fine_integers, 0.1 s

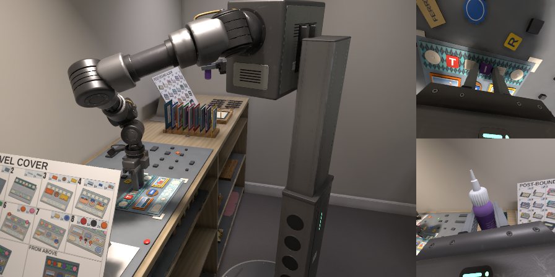R 555 -279 1215, 81 57 -14, 57 -82 0, 32. L 396 343 886, 0 0 -100, 35 -94 0, 30. Base. Camera -383 982 1467, 54 -75 -38, -81 -59 0
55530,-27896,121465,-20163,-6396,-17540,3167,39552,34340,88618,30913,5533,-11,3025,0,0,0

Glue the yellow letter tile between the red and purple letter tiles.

55519,-27881,121489,-20160,-6397,-17543,0,39782,34391,91105,30921,5461,-10,3025,-2,1,-3
